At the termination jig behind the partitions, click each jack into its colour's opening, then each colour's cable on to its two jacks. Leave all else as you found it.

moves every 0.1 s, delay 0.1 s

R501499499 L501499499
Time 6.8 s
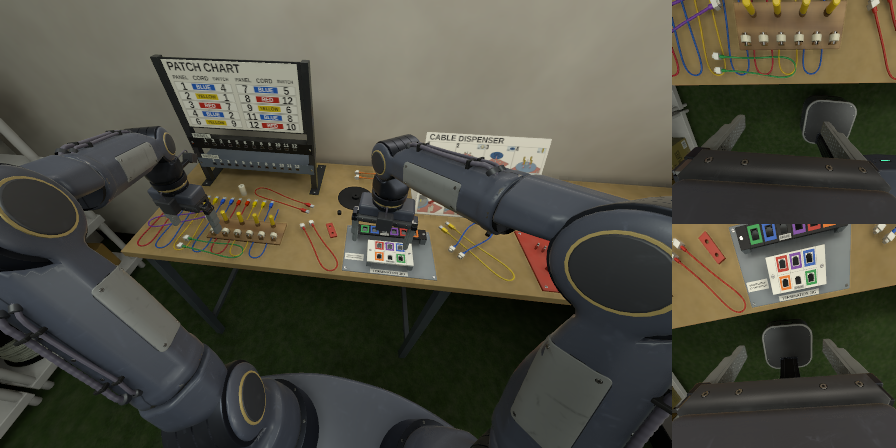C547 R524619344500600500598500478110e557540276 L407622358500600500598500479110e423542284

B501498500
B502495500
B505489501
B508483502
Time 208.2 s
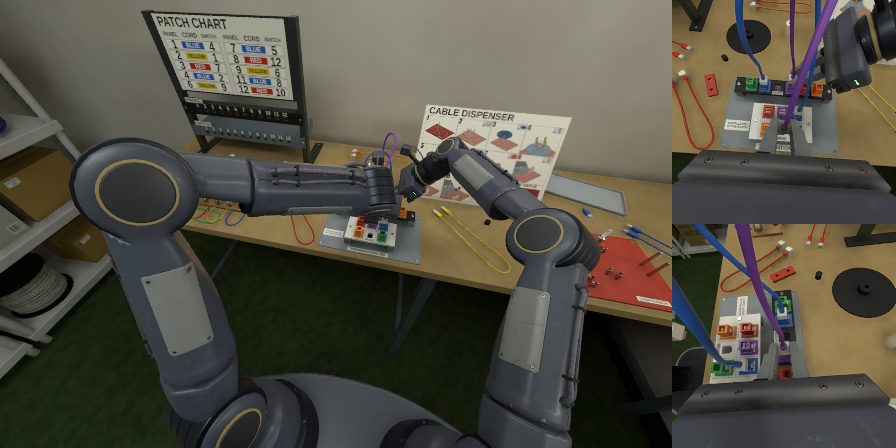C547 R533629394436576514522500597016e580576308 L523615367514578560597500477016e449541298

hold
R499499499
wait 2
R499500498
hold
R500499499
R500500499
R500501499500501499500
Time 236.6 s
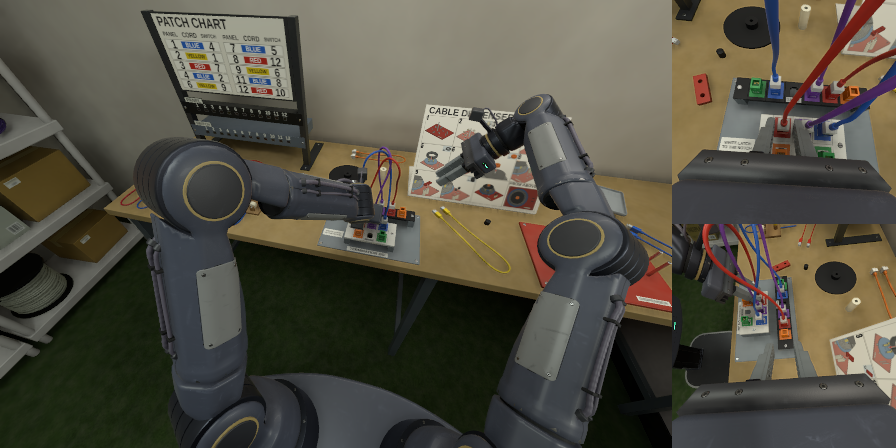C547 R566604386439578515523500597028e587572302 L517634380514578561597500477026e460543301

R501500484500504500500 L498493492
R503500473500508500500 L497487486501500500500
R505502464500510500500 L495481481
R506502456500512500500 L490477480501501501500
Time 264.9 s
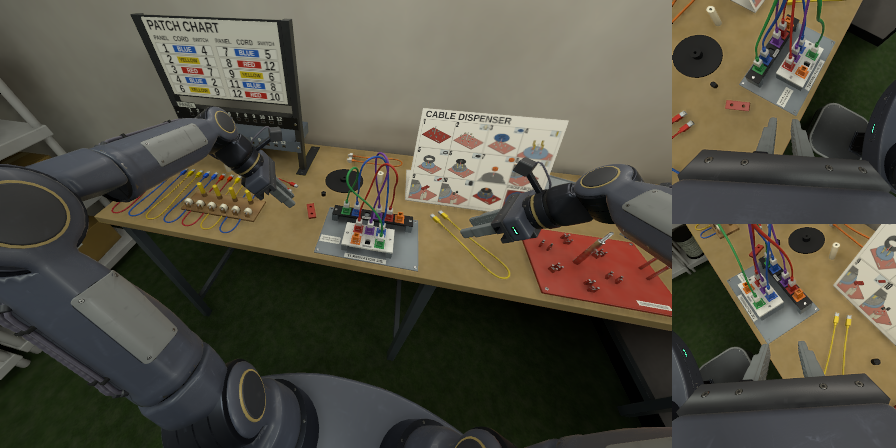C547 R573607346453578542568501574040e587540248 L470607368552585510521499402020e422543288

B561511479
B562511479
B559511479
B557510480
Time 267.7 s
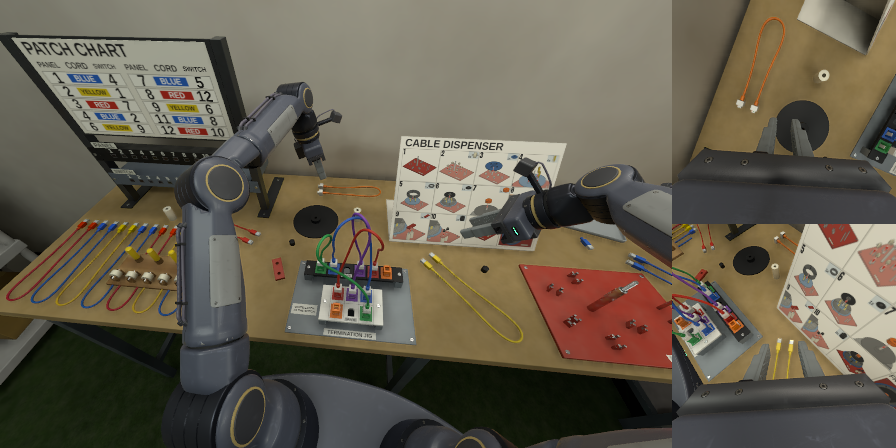C547 R573607345453578542567501574040e587540246 L488617408527596507525500403020e446569330

L516534528504499485500
L510531520503500490500
L505527513502500495500
L501522508
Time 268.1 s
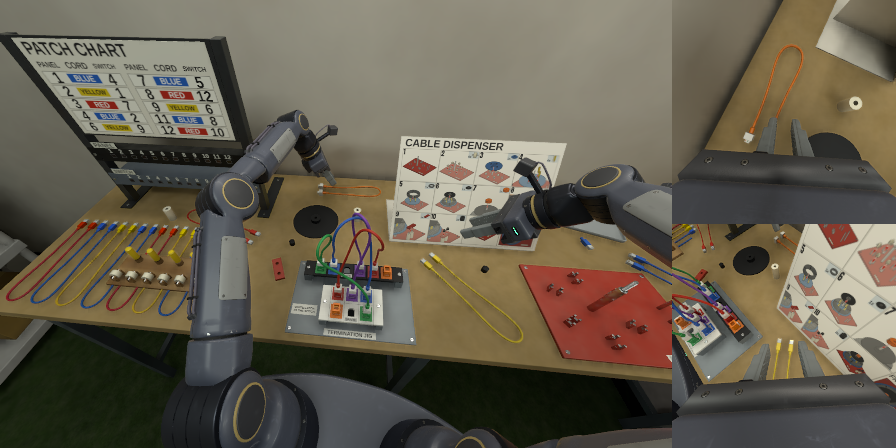C547 R573607345453578542567501574040e587540246 L495633420547588512526499403020e446582337

L501518505501500499500
L500511503
L500505501
hold
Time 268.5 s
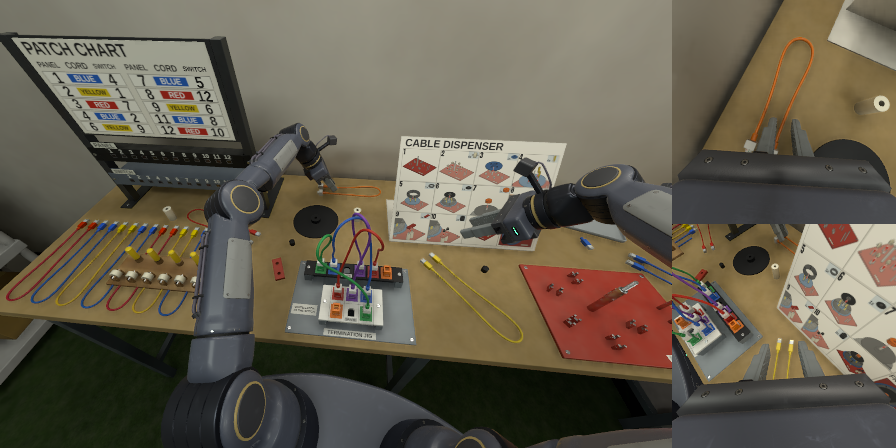C547 R573607345453578542567501574040e587540246 L495641423548587513526500403020e446588340

hold
L499501498500499500500
L499503498
L499507499500499500500
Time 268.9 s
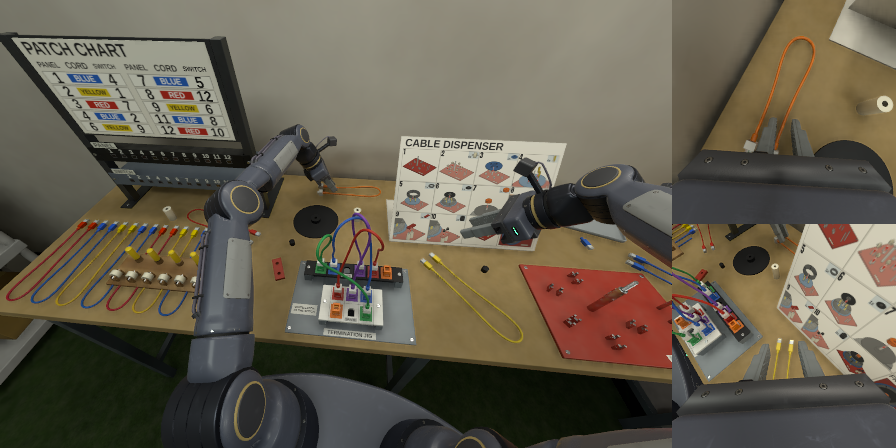C547 R573607345453578542567501574040e587540246 L495642423548587513527500404020e446588340

L499511499500499500500
L500512499500499500500
L500510499
L500506498
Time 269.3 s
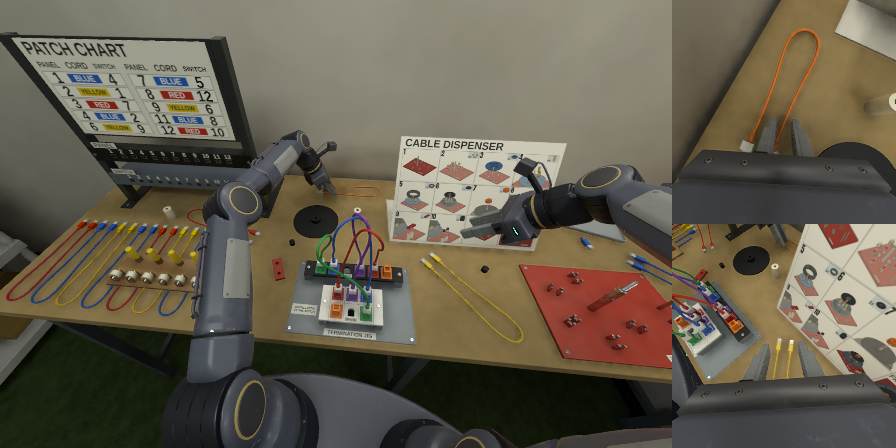C547 R573607345453578541567501574040e587540246 L495646423548587514528500404020e445589340

L500503498
L500500499
hold
L499499499500500500480
hold
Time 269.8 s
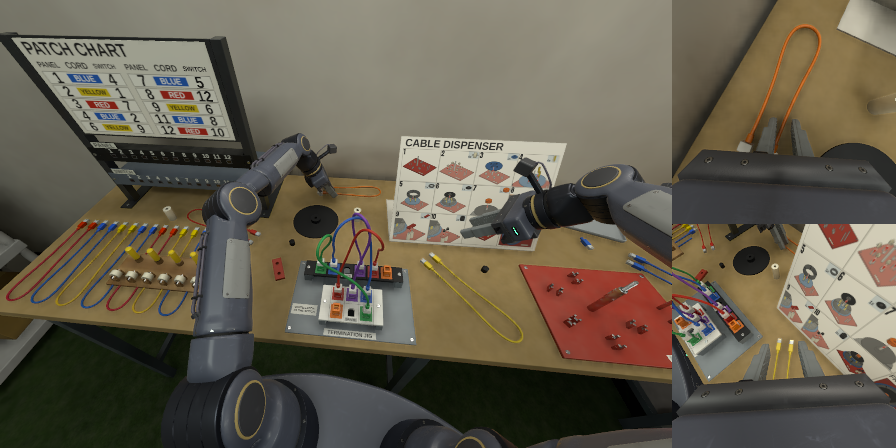C547 R573607345453578542567501574040e587540246 L495648423548587514528500404020e445589340

L500499499
hold
hold
hold
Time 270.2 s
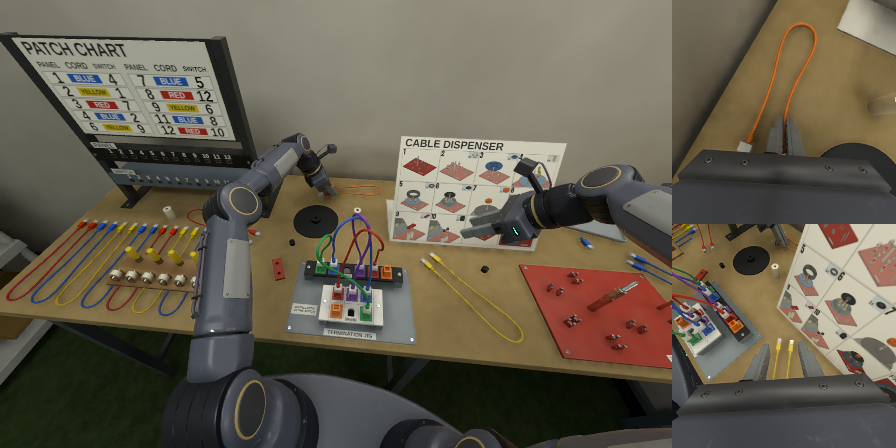C547 R573607345453578542567501574040e587540246 L495648423548587514528500404004e445589340

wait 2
R497492500500498502500 L499495495
R493483500499495506500 L499490491
R486469501498490511500 L498482484500499500500
R481456502497486515500 L498476477
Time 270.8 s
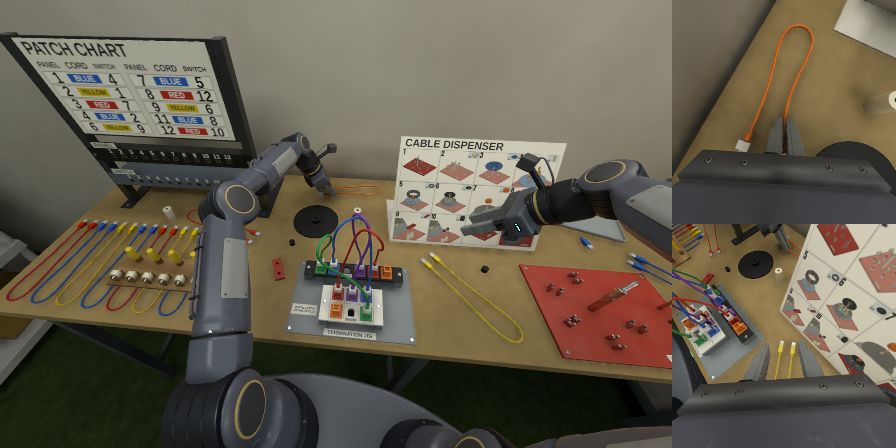C547 R572604345449576539565504576040e588540247 L495646422548587514528500404004e443587339

R478446502497484517500 L497470474500498500500
R477444501497483519500 L497467474500498500500
R477444502498483519500 L496461476502495498500
R480447502498485518500 L495455480504492495500
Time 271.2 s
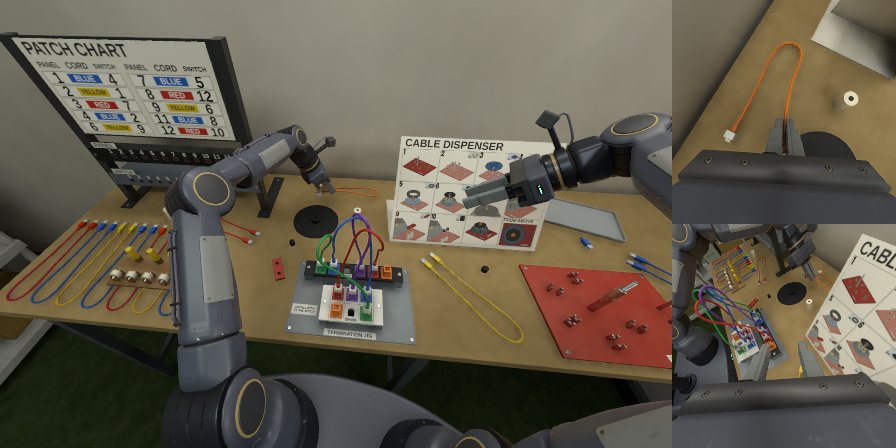C547 R563583346425563522543521588040e591543256 L494635412547587516531500405004e437573331

R484458500498488515500 L494449483506489492500
R489472500499492510500 L494445486508487490500
R495486500500496505500 L494443487508486489500
R498495499 L493443487508486488500
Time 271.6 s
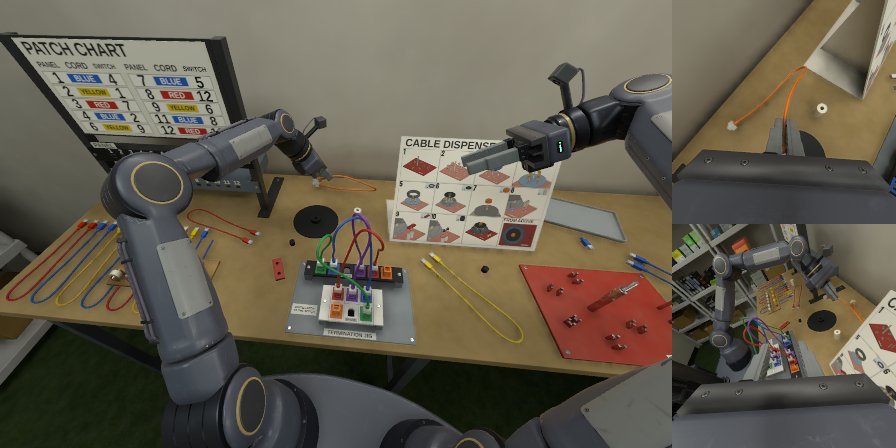C547 R556565347411546506522530593040e594548267 L492614405552579531546505411004e429557315

L494443488508486487500
L495442490508486487500
L499440494507487486500
L502439497506487485500
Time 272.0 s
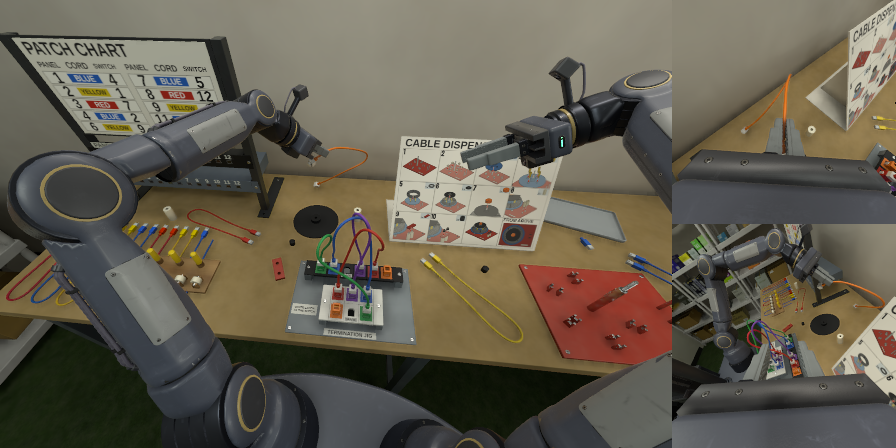C547 R556564347411545505520531593040e594549268 L490589400557565551564504424004e425547298

L504441500506487484500
L505439501506487484500
L504439501505488484500
L502439501505489485500
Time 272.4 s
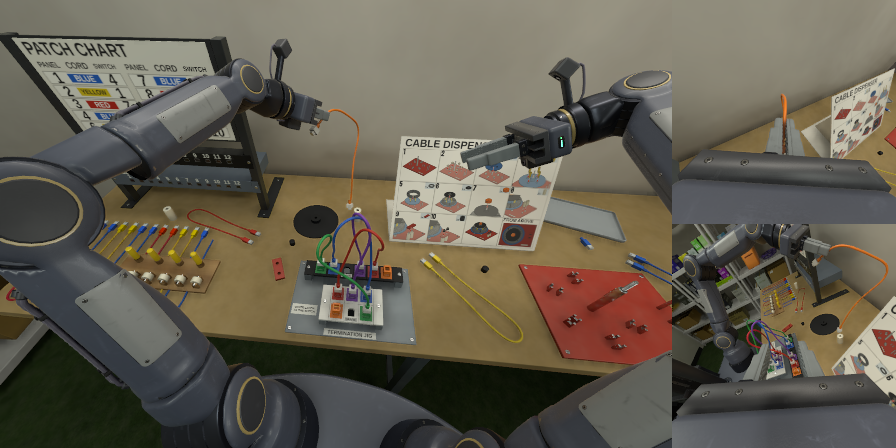C547 R556564347411545505520531593040e594549268 L491564400558546567578494438004e426542289

L499440501505490488500
L497441501504491491500
L495442501504491493500
L494443500504490494500
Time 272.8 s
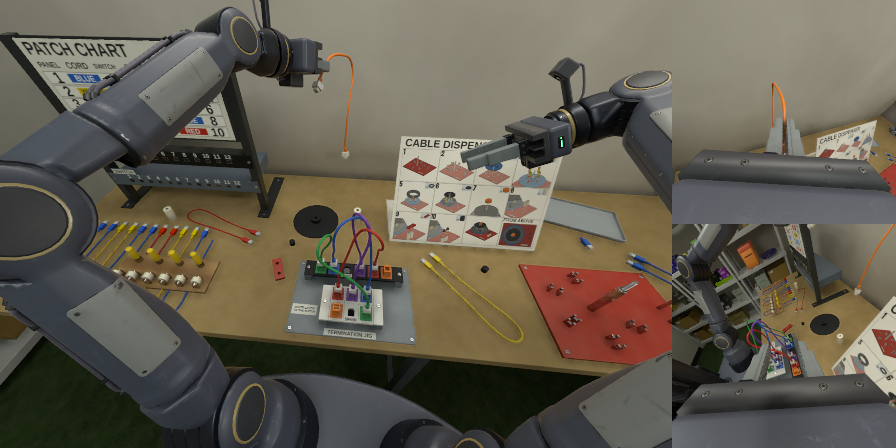C547 R556564347411545505520531593040e594549268 L491538401554531578584483449004e429540286

L495445499504489493500
L497447498505488491500
L498453497506488491500
L498459496506489491500
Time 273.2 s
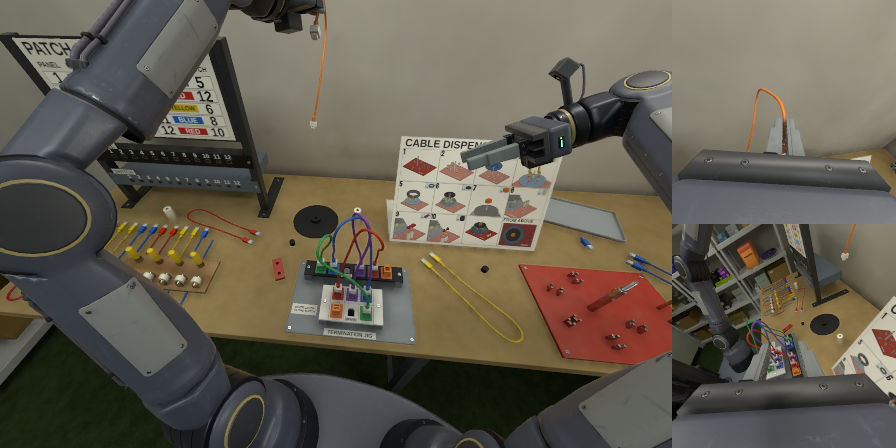C547 R556564347411545505520531593040e594549268 L489515401543521588589476462004e434539287

L499470497504492493500
L499483498502495496500
L499492499
L499497498
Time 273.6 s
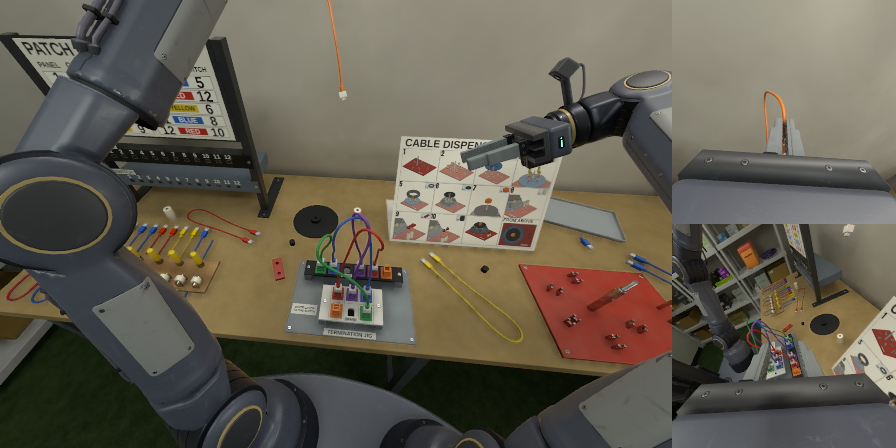C547 R556564347411545505520531593040e594549268 L489502400534512593591469471004e439538288

hold
hold
hold
hold
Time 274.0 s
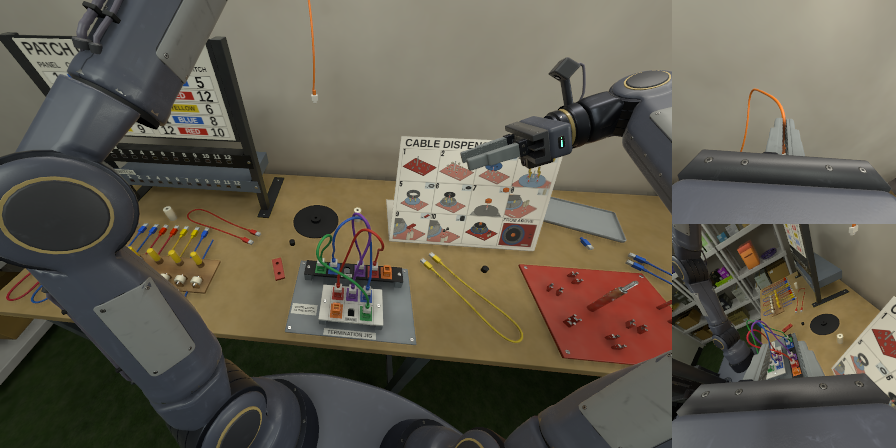C547 R556564347411545505520531593040e594549268 L489501400533512594591469472004e439538288

hold
L500499499501500499500
hold
hold
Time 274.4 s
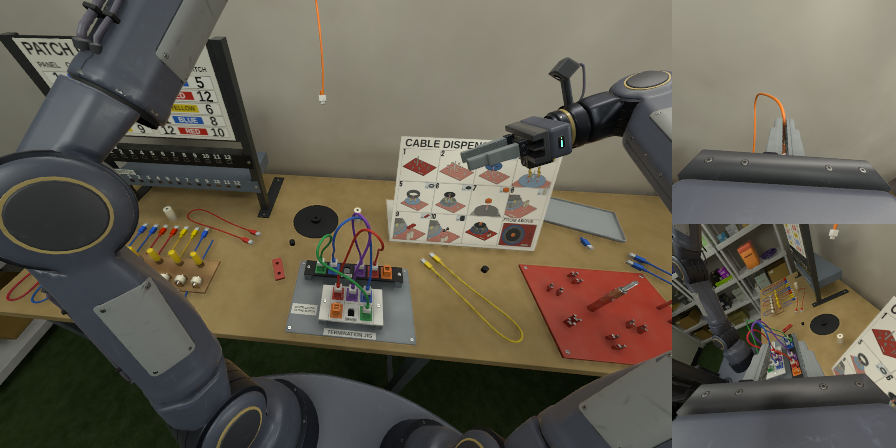C547 R556564347411545505520531593040e594549268 L489501400533511594591469471004e439538288

hold
hold
hold
hold
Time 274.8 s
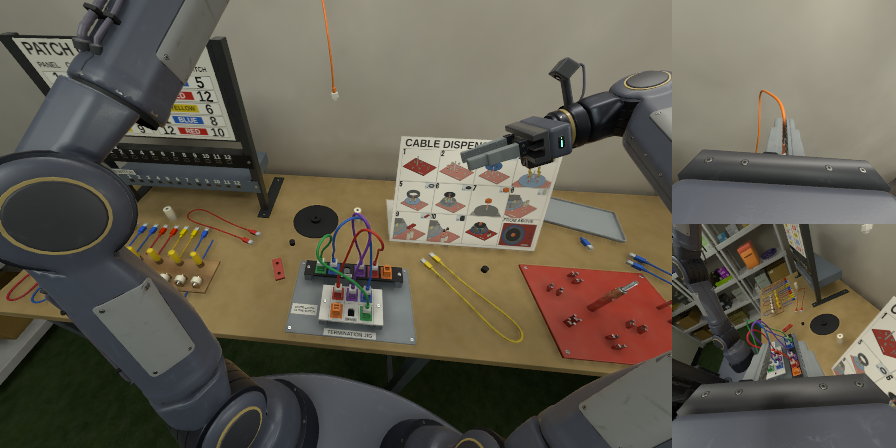C547 R556564347411545505520531593040e594549268 L489501400533511594591469471004e439538287

hold
hold
hold
hold
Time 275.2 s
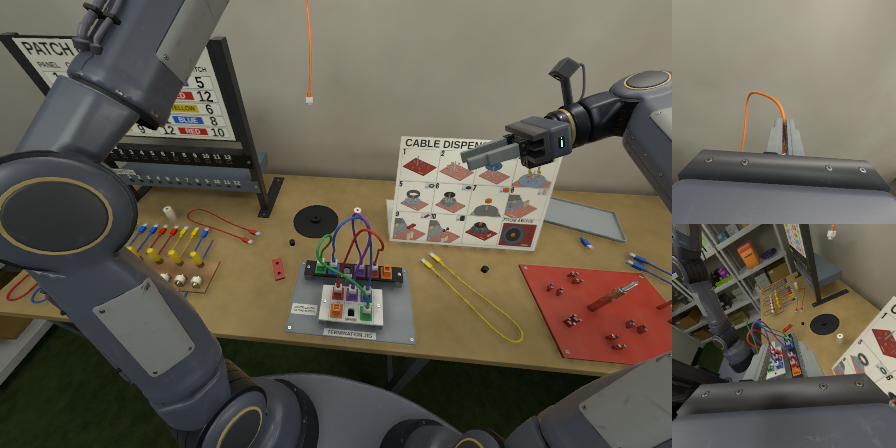C547 R556564347411545505520531593040e594549268 L489501400533511594591469471004e439538287

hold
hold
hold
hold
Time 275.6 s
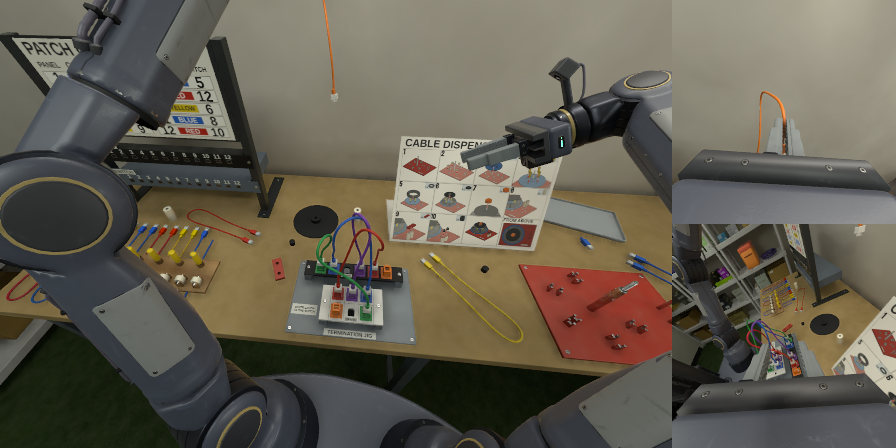C547 R556564347411545505520531593040e594549268 L489501400533511594591469471004e439538287

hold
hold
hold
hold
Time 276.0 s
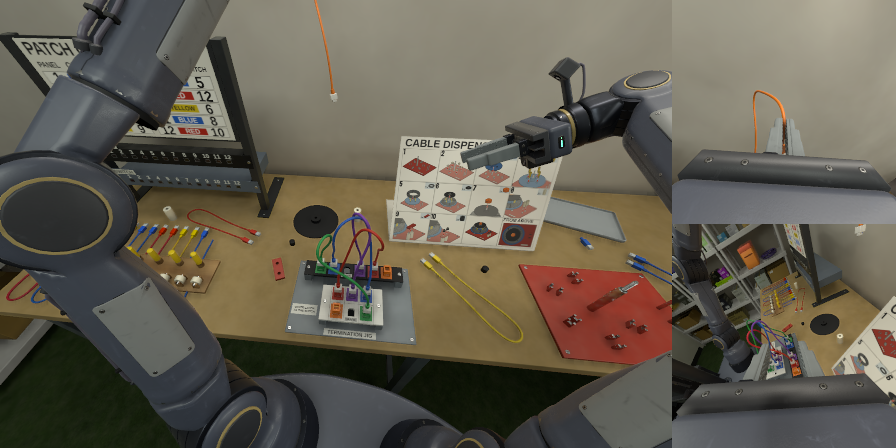C547 R556564347411545505520531593040e594549268 L489501400533511594591469471004e439538287

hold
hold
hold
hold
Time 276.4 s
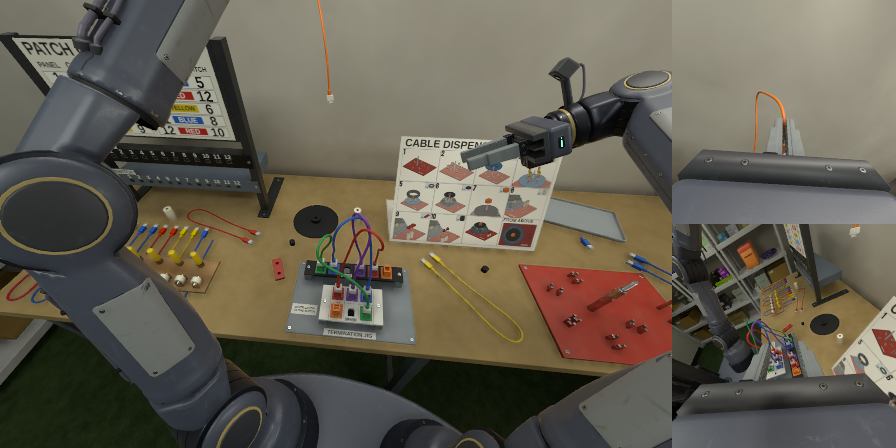C547 R556564347411545505520531593040e594549268 L489501400533511594591469471004e439538287

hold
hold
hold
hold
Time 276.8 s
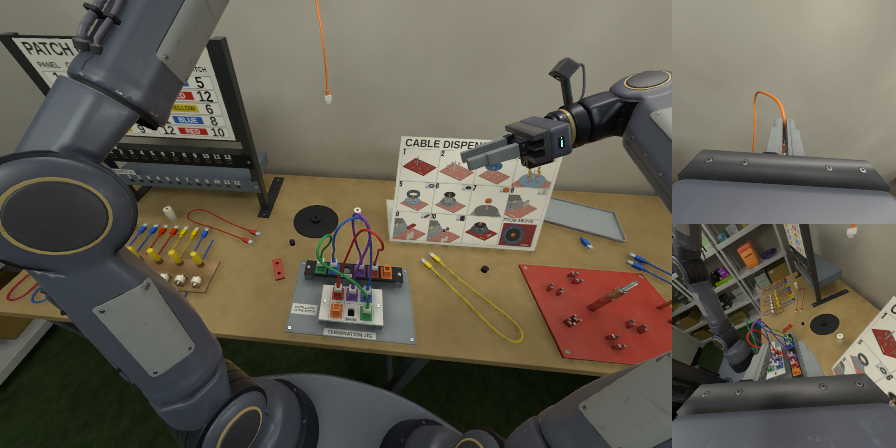C547 R556564347411545505520531593040e594549268 L489501400533511594591469471004e439538287

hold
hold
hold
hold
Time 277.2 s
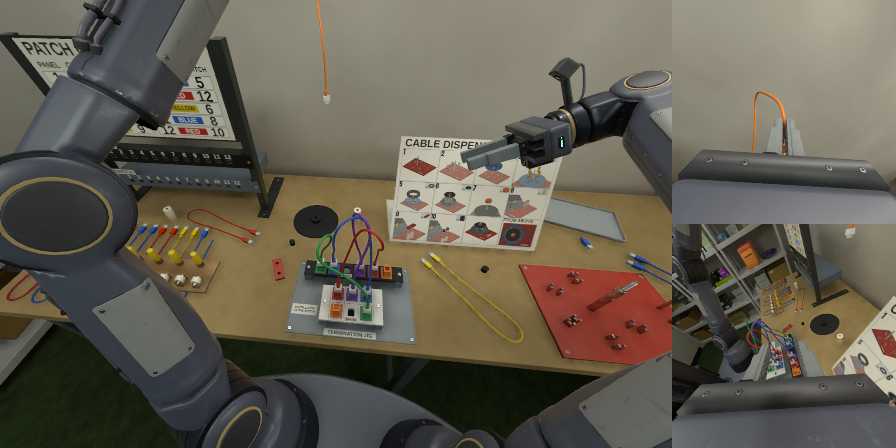C547 R556564347411545505520531593040e594549268 L489501400533511594591469471004e439538287

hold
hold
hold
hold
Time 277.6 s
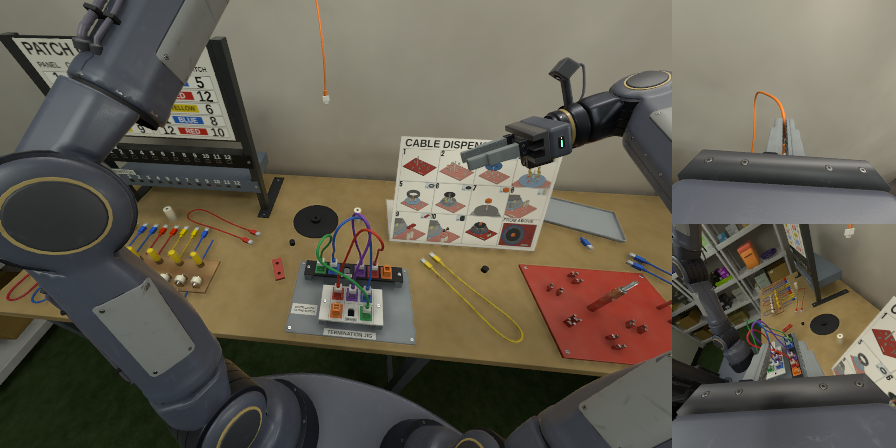C547 R556564347411545505520531593040e594549268 L489501400533511594591469471004e439538287

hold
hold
B497500500
B490499502
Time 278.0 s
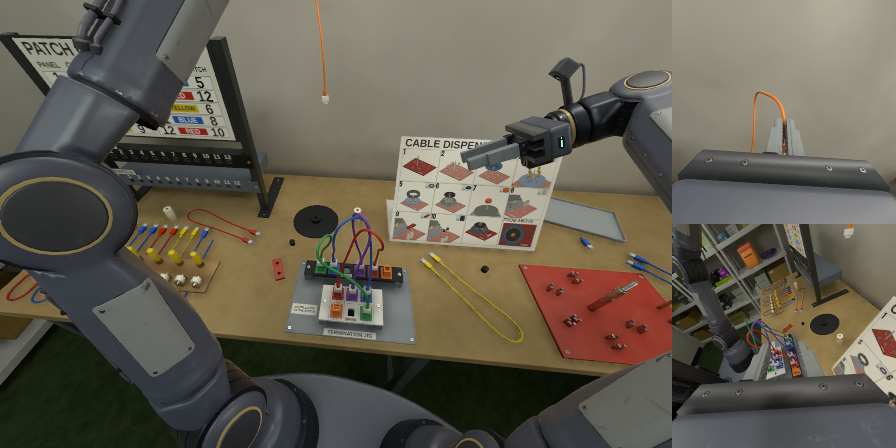C547 R556564347411545505520531593040e594549268 L489501400533511594591469471004e439538287

B480497504
B470496505
B461495506
L499499497 B453494508
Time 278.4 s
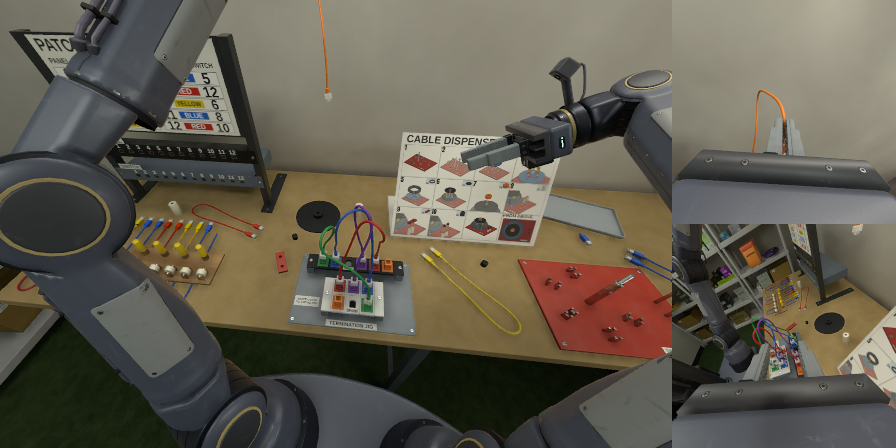C547 R556564347411545505520531593040e594548267 L489501400533511594591469471004e438538286

B448493509
B442493510
B437492511
B433491511
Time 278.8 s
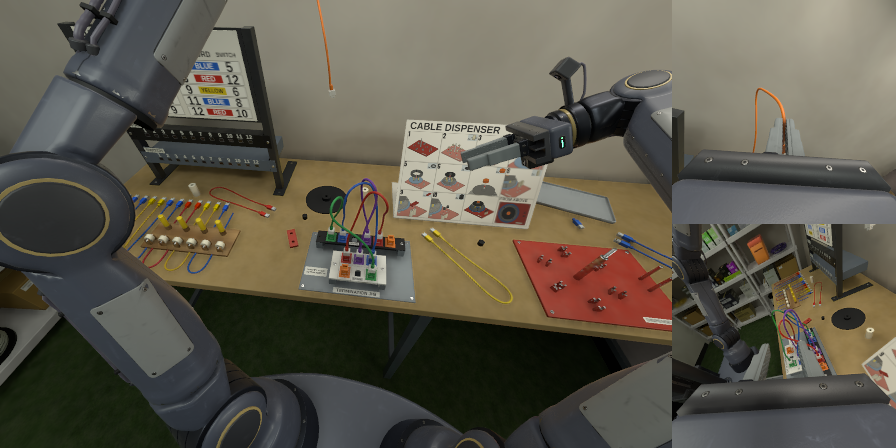C547 R556564347411545505520531593040e594549267 L489501400533511594591469471004e438538287

B432491511
B432491511
B431491512
B433491512
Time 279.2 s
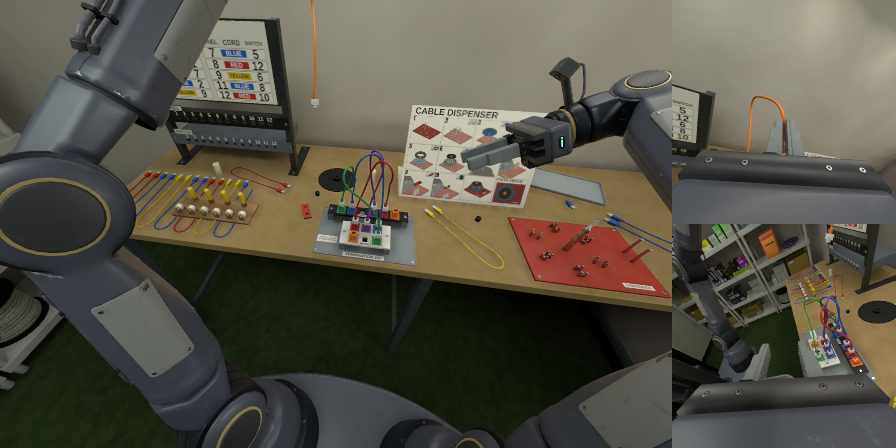C547 R556564347411545505520531593040e594549268 L489501400533511594591469471004e439538287

B438492511
B442492510
B447493509
B455494507
